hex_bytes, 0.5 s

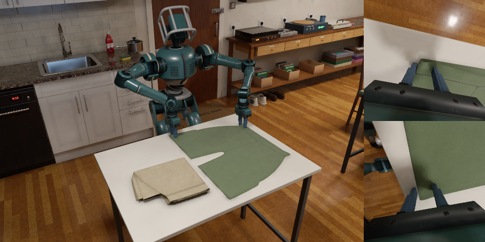R -77 908 1526, 3 100 -6, 46 -6 -89, 38. L 356 908 1619, 3 100 -7, 44 -7 -89, 39. Base. Camera 1722, -1 47 88, 100 3 0

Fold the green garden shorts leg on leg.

7FD8427FC80A7FC815C7380084381580B8047FFC71800800800
